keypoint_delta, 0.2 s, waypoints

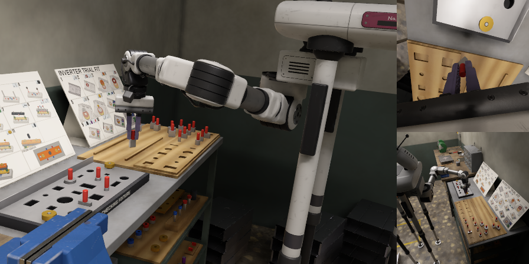R -171 319 1140, 0 100 0, -99 0 -16, 11. Camera 1294, 2 25 97, 100 -9 0

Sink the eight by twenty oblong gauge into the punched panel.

R470500462487500500511500497
